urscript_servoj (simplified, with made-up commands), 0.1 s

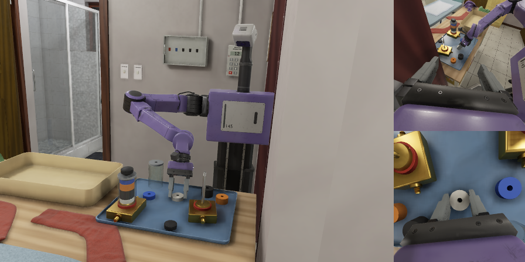R joints 104 67 58 125 -107 -69 -90, 502 -254 25, 48 -1 -88, -2 -100 0, 45. L joints 163 82 43 133 -24 -57 158, 392 130 338, 26 -83 -49, -97 -24 -9, 94. Torso joints 785. Base. Camera 1495 -147 521, -97 -5 -24, -6 100 5
right: servoj([1.8074, 1.1615, 1.0163, 2.1750, -1.8625, -1.2060, -1.5669])
right: rq_move(133)
left: servoj([2.8466, 1.4367, 0.7481, 2.3151, -0.4144, -0.9862, 2.7514])
left: rq_move(0)
set_torso([0.785])
set_base([0.000, 0.000, 0.0000])

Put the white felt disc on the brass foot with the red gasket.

right: servoj([1.8094, 1.1620, 1.0169, 2.1756, -1.8595, -1.2078, -1.5677])
right: rq_move(135)
set_base([0.000, 0.000, -0.0002])
